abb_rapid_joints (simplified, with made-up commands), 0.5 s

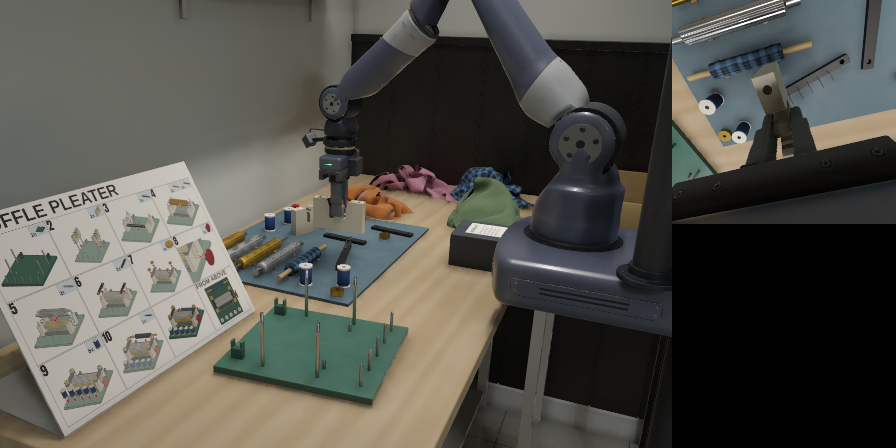R joints 4 46 86 0 48 -6, 527 -37 135, 0 -1 -100, 4 -100 1, 18. Torso joints 578. Base. Camera 5 1119 510, 40 -87 -31, -91 -42 2
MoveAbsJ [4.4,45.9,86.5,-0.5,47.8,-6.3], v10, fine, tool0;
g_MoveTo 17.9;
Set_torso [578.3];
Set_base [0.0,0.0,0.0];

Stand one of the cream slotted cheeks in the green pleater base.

MoveAbsJ [-14.5,41.1,92.1,0.2,47.1,10.8], v400, fine, tool0;
g_MoveTo 10.0;
Set_base [0.0,-0.1,0.0];
